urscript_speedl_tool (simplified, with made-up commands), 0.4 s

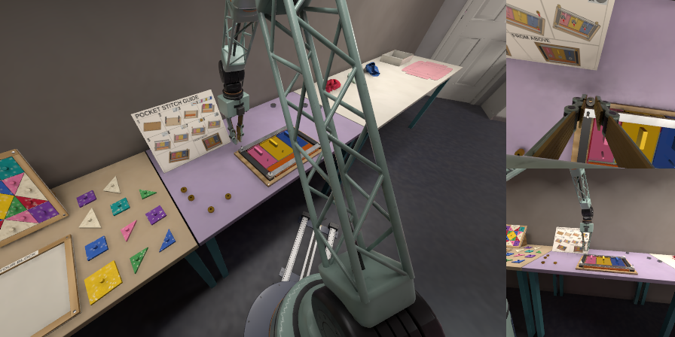R -87 619 781, 0 100 1, 79 0 62, 20. Base. Head -13 48. Camera 705, 0 74 67, 100 0 0

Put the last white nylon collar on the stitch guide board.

speedl(in_tool([-0.092, -0.004, -0.028, 0.00, 0.00, 0.00]), a=5)
rq_move(255)
set_base([0.000, 0.000, 0.000])
set_head([0.00, 0.00])
